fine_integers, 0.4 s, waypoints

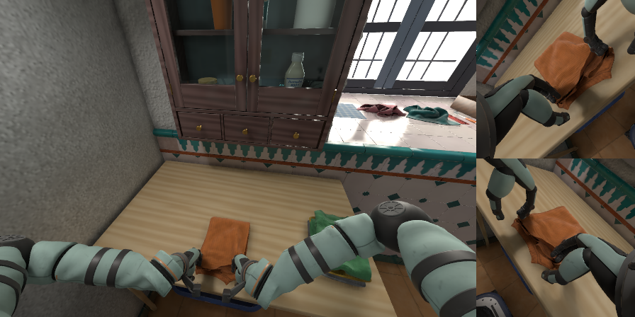R 320 66 838, -17 20 -97, 94 32 -10, 30, tips 13 18 104, 18 61 105, 4 61 105. L 317 199 837, -10 -2 -99, -99 2 10, 31, tips 13 -17 104, 18 -61 105, 3 -61 105. Base. Head 10 33. Camera 112 17 1457, 79 14 -59, 17 -98 -1
31970,6599,83807,-16901,-23402,-879,3013,1272,1794,10439,1796,6083,10509,360,6051,10526,31678,19869,83705,21384,-21784,-839,3099,1250,-1747,10439,1763,-6094,10527,317,-6118,10523,0,0,0,1737,5764

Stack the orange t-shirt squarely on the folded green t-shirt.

39056,6668,90116,-17743,-22687,-498,3040,1257,1756,10462,1802,6112,10571,352,6120,10558,38784,20087,90133,19655,-22140,-133,3104,1265,-1756,10441,1801,-6075,10473,352,-6134,10502,-1,0,0,1739,5768
